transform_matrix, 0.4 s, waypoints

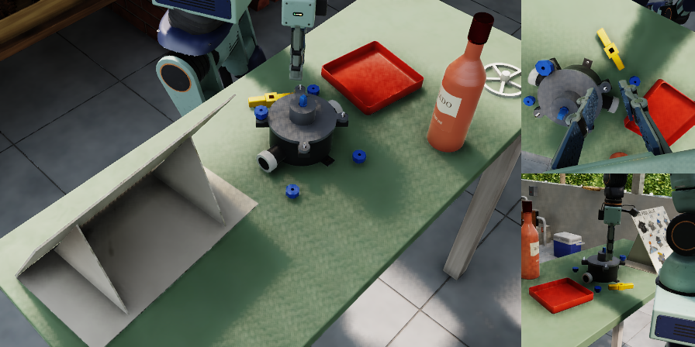R 296 -248 140, 1 -1 -100, -24 97 -1, 39. Camera 590 -1219 992, -23 60 -77, 93 36 0
matrix: -0.971 -0.238 0.008 0.296 -0.238 0.971 -0.007 -0.248 -0.006 -0.009 -1.000 0.140; gripper: 0.039

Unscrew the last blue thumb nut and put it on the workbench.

matrix: -0.865 0.502 -0.001 0.269 0.502 0.865 -0.011 -0.331 -0.004 -0.010 -1.000 0.163
